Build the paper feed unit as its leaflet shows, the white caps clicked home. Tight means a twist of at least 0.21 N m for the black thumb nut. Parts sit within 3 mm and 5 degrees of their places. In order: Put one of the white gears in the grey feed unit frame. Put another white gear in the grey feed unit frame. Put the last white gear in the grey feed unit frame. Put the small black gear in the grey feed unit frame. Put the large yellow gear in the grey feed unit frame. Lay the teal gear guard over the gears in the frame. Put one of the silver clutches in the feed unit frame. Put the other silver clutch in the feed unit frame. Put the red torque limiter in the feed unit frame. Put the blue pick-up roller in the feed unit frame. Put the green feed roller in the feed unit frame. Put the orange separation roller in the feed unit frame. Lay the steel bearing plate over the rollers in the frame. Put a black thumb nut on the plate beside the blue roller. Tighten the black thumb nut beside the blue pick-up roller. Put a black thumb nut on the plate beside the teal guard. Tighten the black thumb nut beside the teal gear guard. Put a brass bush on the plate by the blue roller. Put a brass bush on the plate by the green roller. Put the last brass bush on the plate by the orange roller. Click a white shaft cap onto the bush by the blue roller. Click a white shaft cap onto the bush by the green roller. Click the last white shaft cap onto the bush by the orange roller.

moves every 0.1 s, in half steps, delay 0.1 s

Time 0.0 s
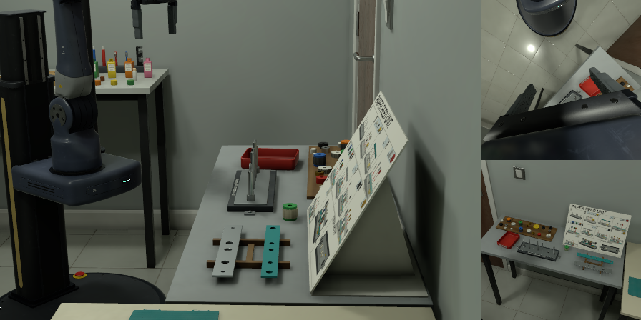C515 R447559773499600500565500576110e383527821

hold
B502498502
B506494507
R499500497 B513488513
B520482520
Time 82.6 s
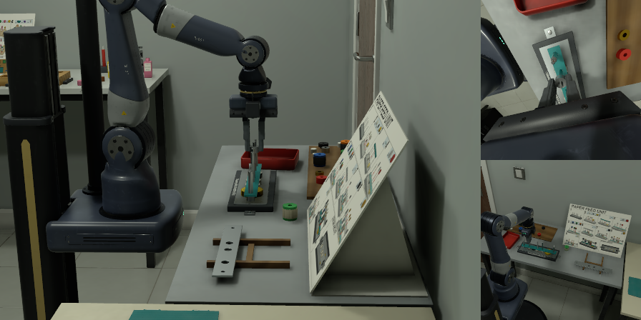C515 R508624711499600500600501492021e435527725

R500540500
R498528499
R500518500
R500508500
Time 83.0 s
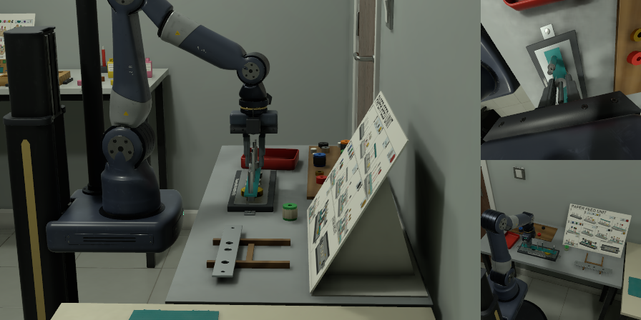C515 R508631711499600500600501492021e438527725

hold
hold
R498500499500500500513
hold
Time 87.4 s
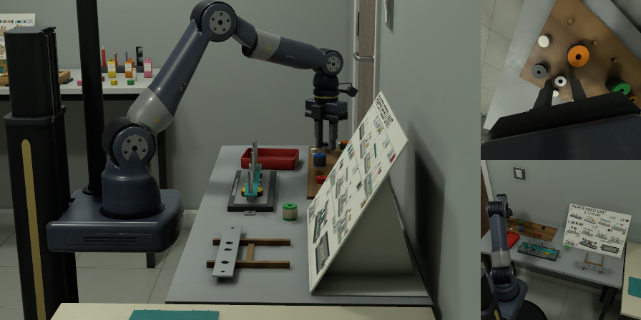C515 R558639775499600499571500430034e485547747

hold
R498498499
hold
R498498499500500500466
hold
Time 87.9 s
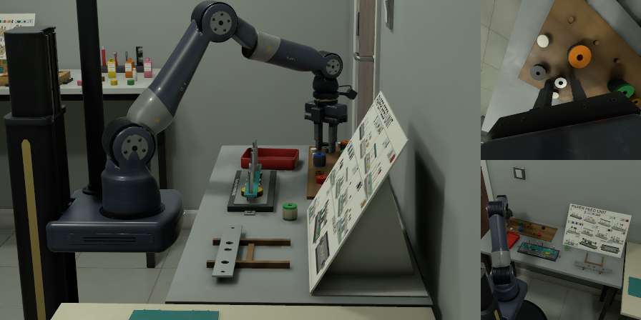C515 R557640775499600499571500430034e485547747

hold
hold
R498496499
R498480499
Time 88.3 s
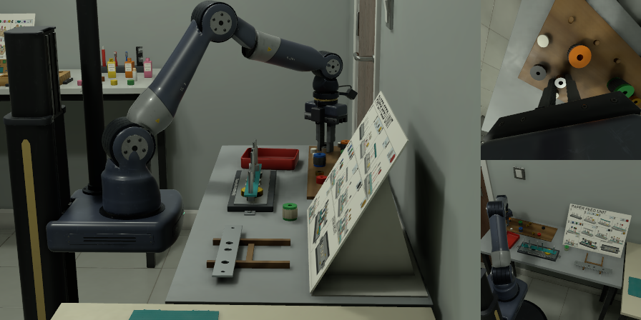C515 R557640775499600499571500430021e485547747

R498460496
R492438487501496498500
R481422471500490500500
R458430439500484500500
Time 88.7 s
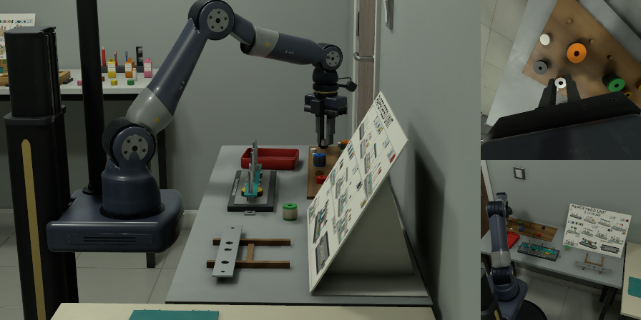C515 R557632774500600499572500430021e482545745

R440448408500478500500
R430460392500474500500
R426468390499470502500
R424472386499468502500
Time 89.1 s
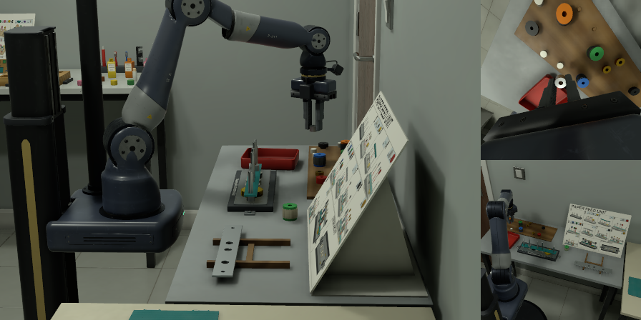C515 R546620757500600500582500442021e468535736

R426472387499468502500
R424470386499466502500
R426474387499466502500
R427480388499468502500
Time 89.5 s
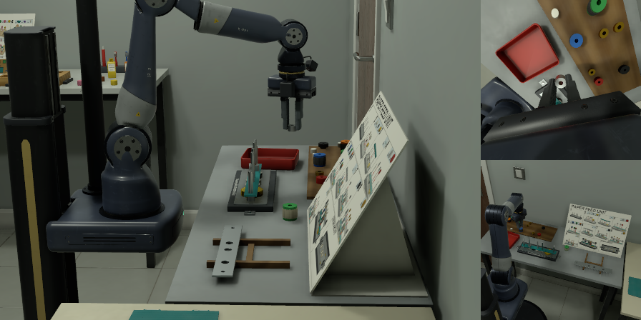C515 R530614732500600500593501464021e450529727

R428486391497472501500
R434492400497476501500
R443498412499482502500
R454502427499486502500
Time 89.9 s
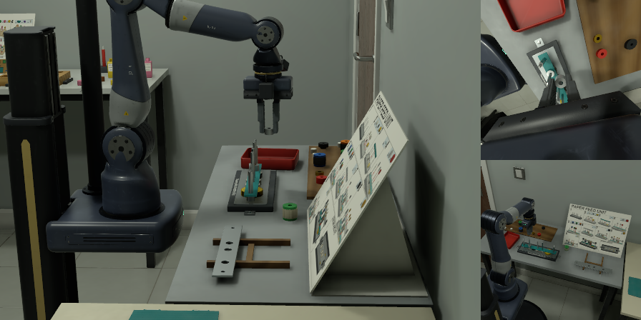C515 R515610710500600500599500484021e436527725

R465504444497490501500
R476506460
R486508477
R495506490
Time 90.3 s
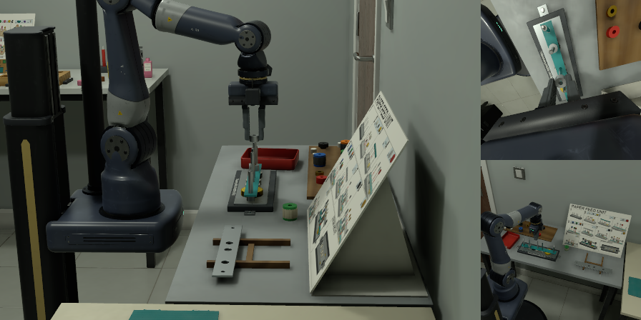C515 R507611697499600500600501492021e432527726

R498502496
hold
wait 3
R502500501
hold
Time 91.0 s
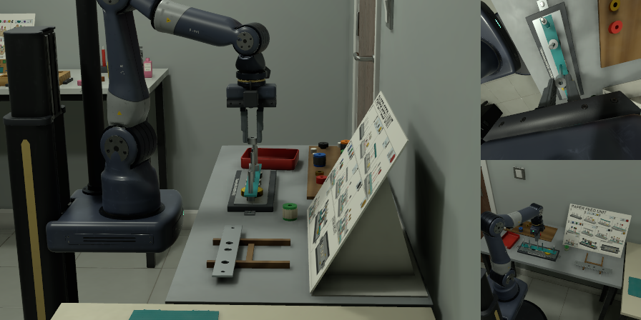C515 R506612696499600499600501492021e432527726

hold
hold
R500504500
R500512500
R498516499
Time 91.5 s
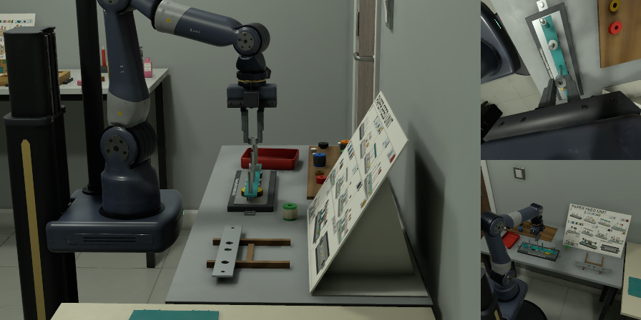C515 R507613696499600499600501492021e432527725

R498512499
R500506500
R500504500
R500506500
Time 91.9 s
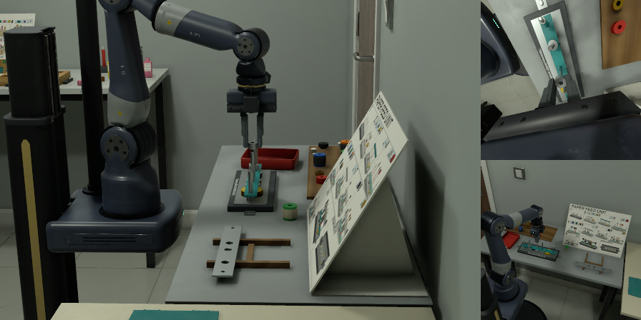C515 R507615696499600499600501492021e433527725

R500506500
R500506500
R498506499
hold
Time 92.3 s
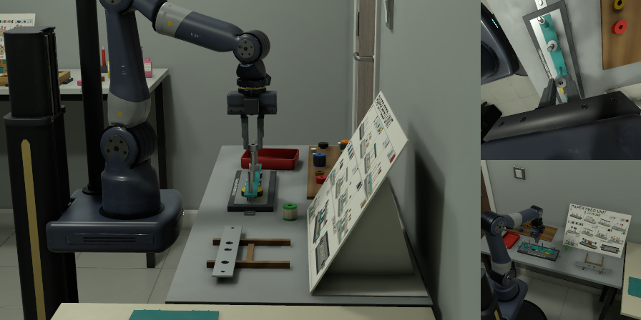C515 R507616696499600499600501492021e434527725

hold
R500500500
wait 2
R500512500
R500528500
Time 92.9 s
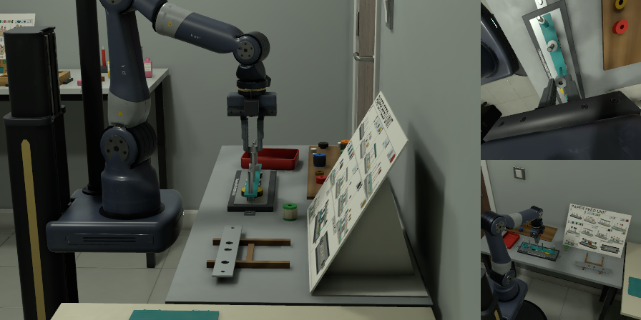C515 R507617696499600499600501492021e434527725

R500542500
R498548499
R498546499
R500538500
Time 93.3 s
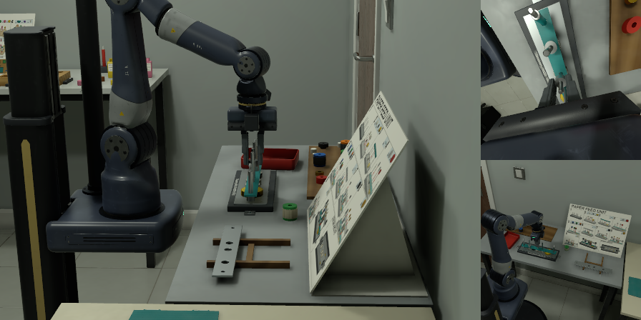C515 R507627696499600500600501492021e437527723

R500528500
R500518500
R498508499
hold
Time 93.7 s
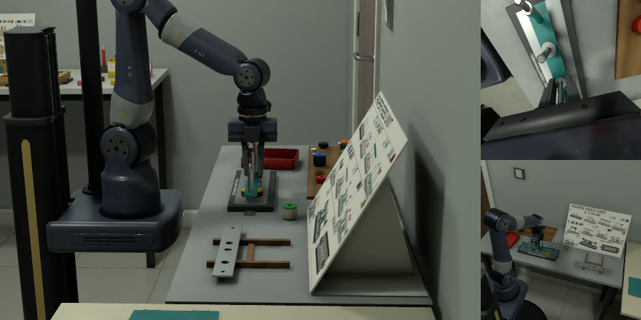C515 R507632696499600499600501492021e441527722

R500500500
hold
R500500500500500500518
hold
hold
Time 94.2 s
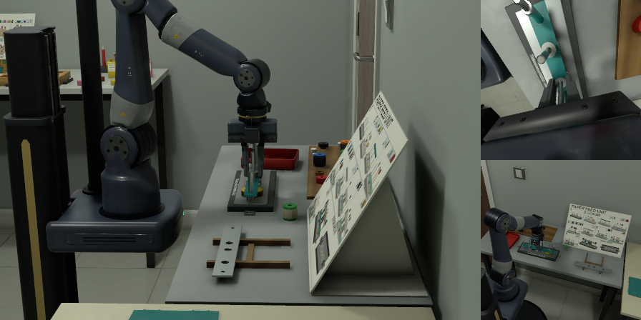C515 R507633696499600499600501492025e441527722

hold
hold
hold
R498496499
R498484499
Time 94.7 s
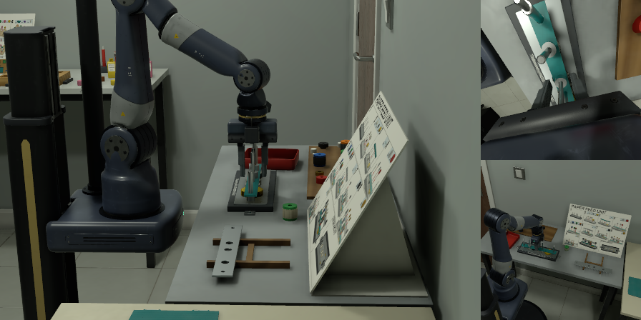C515 R507633696499600499600501492039e441527722

R500466500
R500442500
R503424499
R512418503
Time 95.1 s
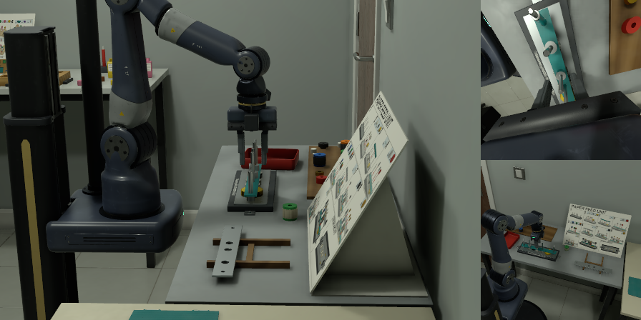C515 R507623696499600499600501492039e437527724

R531428508
R565464514
R595506519
R606538521
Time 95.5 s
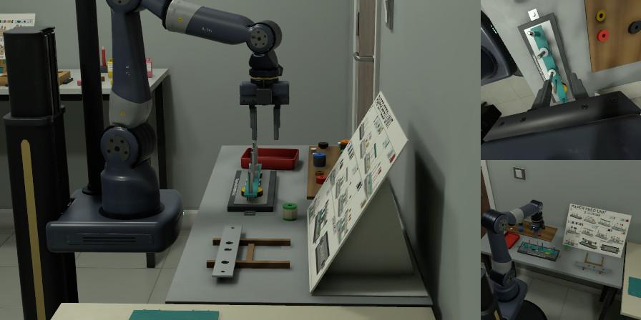C515 R517612698499600499600501492039e438527724

R600552522
R588554519501500498500
R576550516
R561542513501500498500
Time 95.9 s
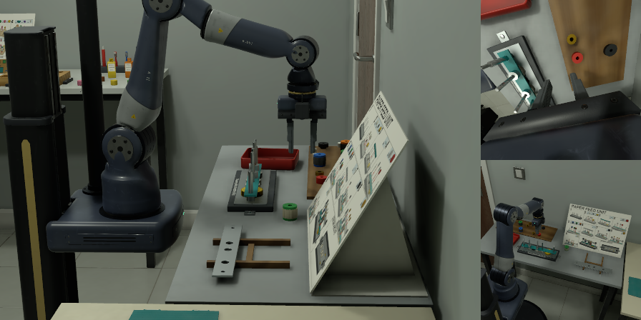C515 R537622703499600499600501492039e459531720

R547534512
R532522506
R519512503
R509506501
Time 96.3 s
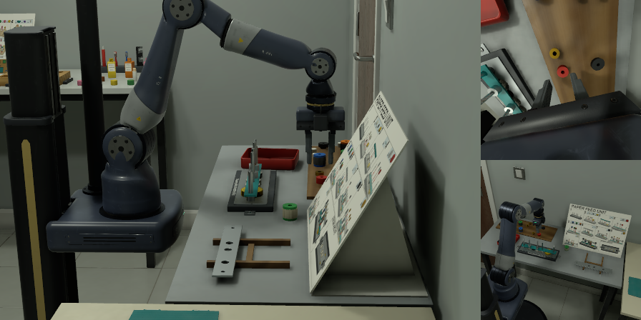C515 R547629705499600500600501492039e470536719

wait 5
R497498501
hold
hold
hold
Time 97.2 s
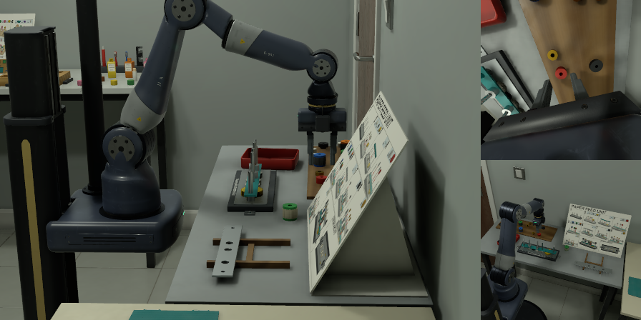C515 R547629705499600500600501492039e471536719

R498514499
R498528499
R498538499
R498540499
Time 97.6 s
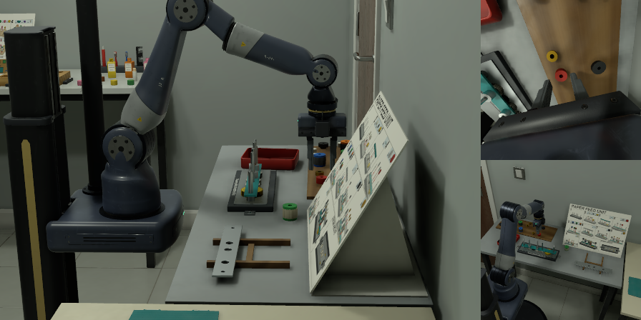C515 R547633705499600500600501492039e472537719

R500532500
R500520500
R497508501
hold
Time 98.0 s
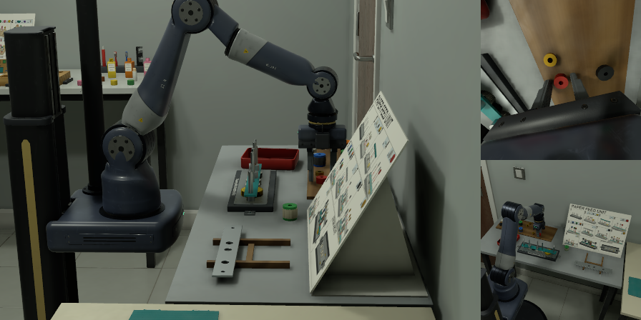C515 R547640705499600500600501492039e475538718

hold
hold
R500500500500500500461
hold
hold
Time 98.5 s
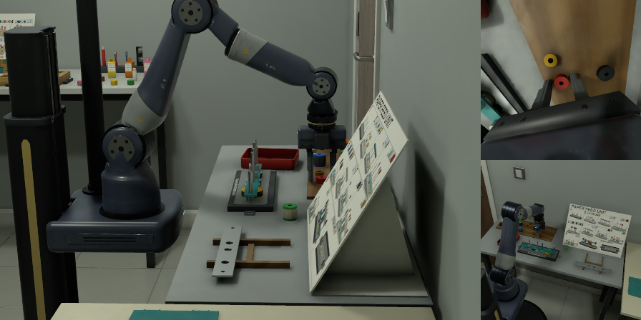C515 R547640705499600500600501492035e475538718

R498498499
hold
hold
R498496499
R498482499
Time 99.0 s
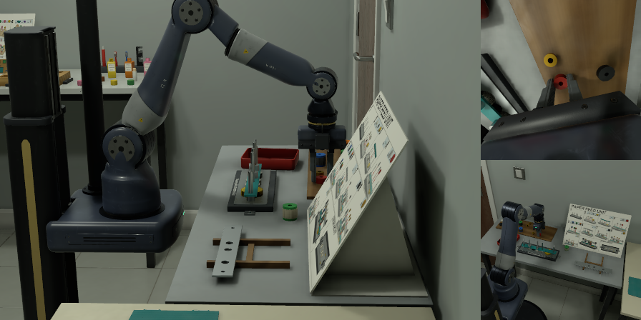C515 R547640705499600500600501492026e475538718

R498462499
R491438496
R475422491
R443418477
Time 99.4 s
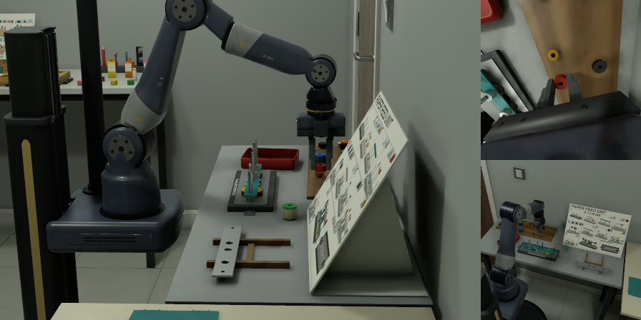C515 R546630705499600500600501492026e472536719

R411426464
R397440457
R394450454
R402464460
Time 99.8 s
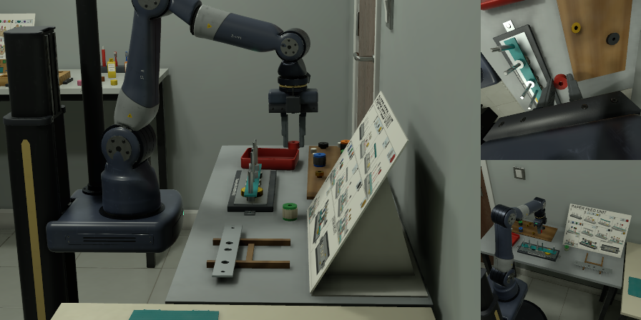C515 R527615697500600500600500492026e453530720

R411478464
R427492469
R442500476
R462506485
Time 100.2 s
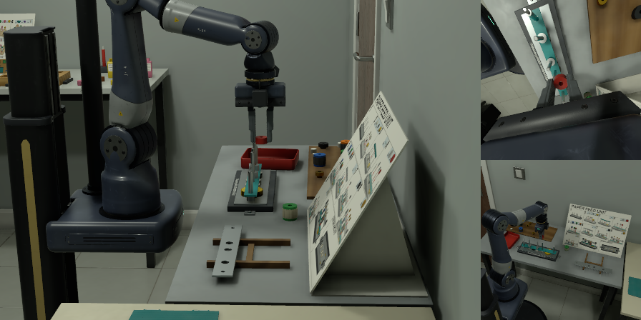C515 R510611690500600500600500492026e438527723

R478510490
hold
hold
hold
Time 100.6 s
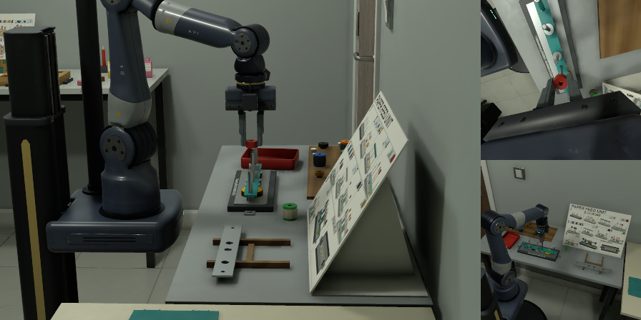C515 R506612688499600500600501492026e435527724

hold
hold
R501500498
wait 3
R500504500
R499514502
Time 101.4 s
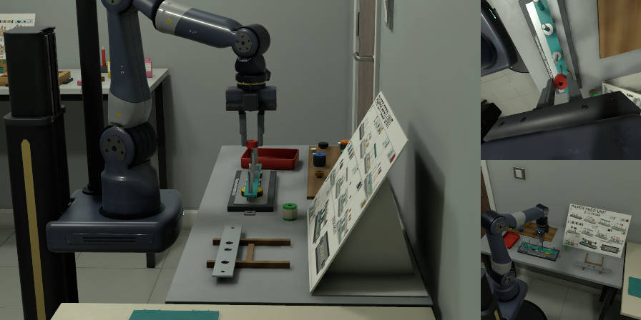C515 R506612688499600500600501492026e435527724

R499516502
R500512500
R500506500
R498506499
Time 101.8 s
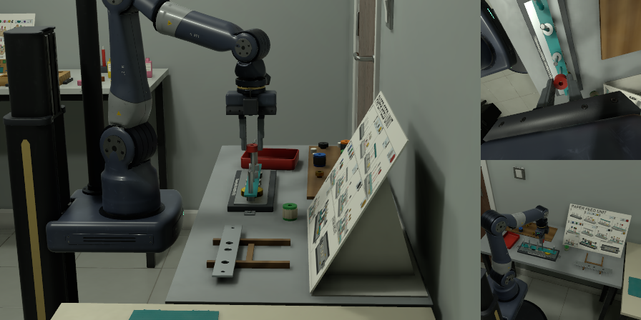C515 R506615688499600500600501492026e436527724

R498506499
R500506500
hold
R500502500
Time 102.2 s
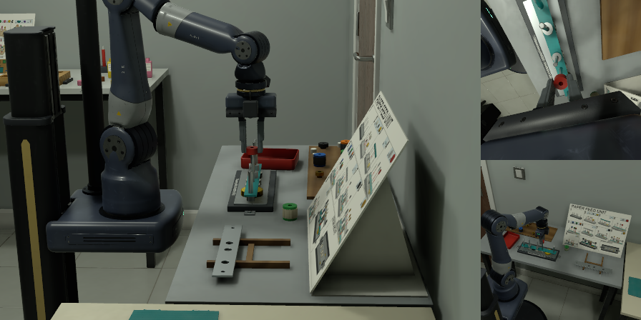C515 R506616688499600500600501492026e436527724

hold
hold
hold
R500514500
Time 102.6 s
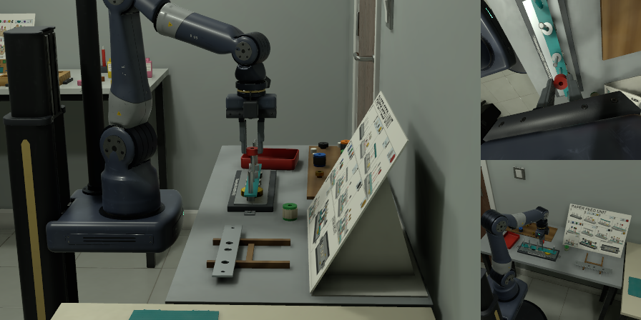C515 R506616688499600500600501492026e436527723

R500530500
R500544500
R500550500
R500548500
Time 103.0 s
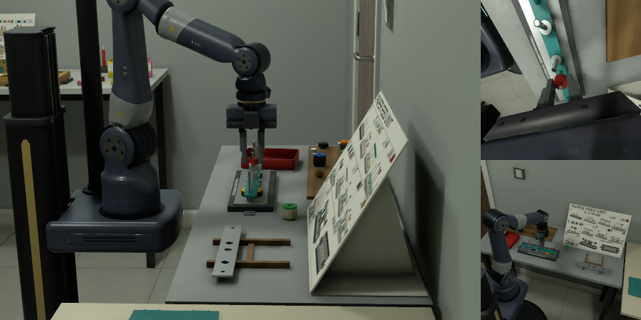C515 R506624688499600500600501492026e438527722

R500542500
R500530500
R500520500
R500508500
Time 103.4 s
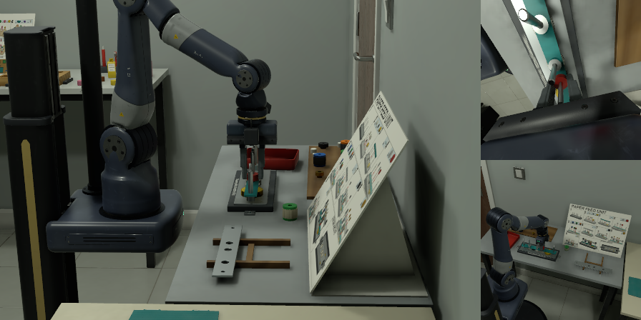C515 R506632688499600500600501492026e443528720

hold
hold
R500500500500500500519
hold
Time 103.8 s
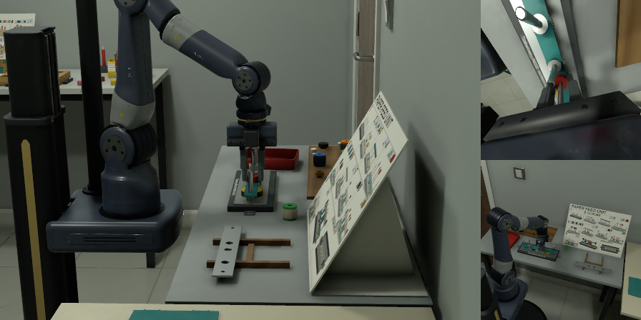C515 R506633688499600500600501492026e443528720

hold
hold
R498490499
R498472499
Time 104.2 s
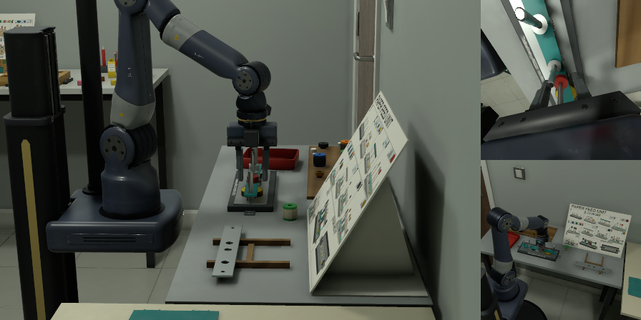C515 R506633688499600500600501492045e443528720

R498446499
R500420500
R508414513
R526426534
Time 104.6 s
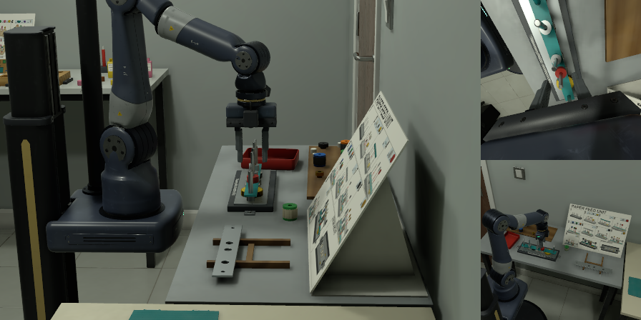C515 R506619688499600500600501492045e438527723

R549452561
R570484586
R582510601
R587528605
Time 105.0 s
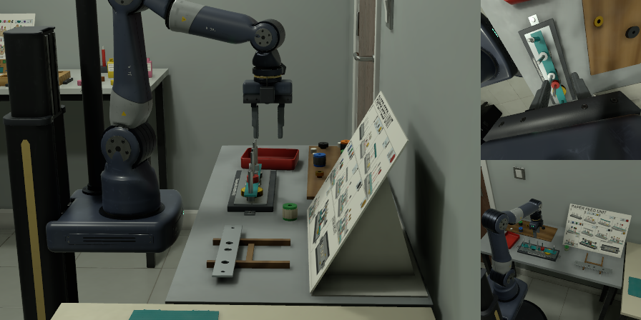C515 R518611703499600499600501492045e439527724

R585538601
R583544600
R576544595
R568540585
